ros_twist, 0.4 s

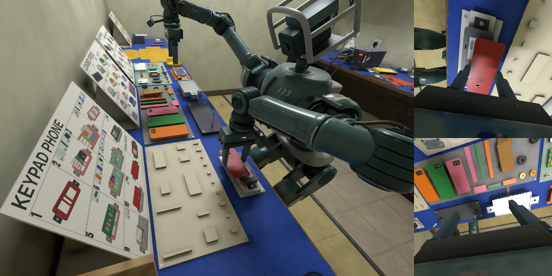R 433 -348 230, 0 0 -100, 0 -100 0, 110. L 334 177 51, 1 -1 -100, 100 1 1, 55. Base. Camera 580 596 480, -27 -76 -59, -95 30 5

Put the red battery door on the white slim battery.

right_twist: {linear: {x: 0.000, y: 0.000, z: 0.000}, angular: {x: 0.00, y: 0.00, z: 0.00}}
right_gripper: {position: 0.110}
left_twist: {linear: {x: -0.050, y: 0.027, z: -0.021}, angular: {x: 0.00, y: 0.00, z: 0.00}}
left_gripper: {position: 0.053}
cmd_vel: {linear: {x: 0.000, y: 0.000}, angular: {z: 0.000}}
